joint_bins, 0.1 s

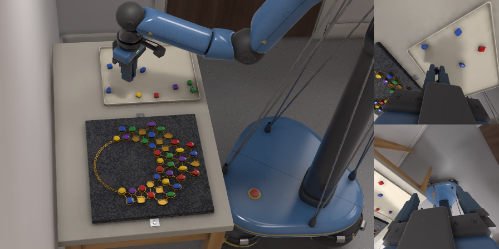R joints -27 28 86 0 -114 27, 532 11 141, 0 0 -100, 0 -100 0, 94. L joints 21 16 90 0 -106 -25, 502 375 66, 0 0 -100, -8 -100 0, 12. Torso joints 760. Base. Camera -69 1438 1387, 21 -58 -79, -90 -44 9

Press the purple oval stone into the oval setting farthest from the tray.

128 128 128 128 128 128 255 138 125 132 128 126 127 1 128 128 128 128
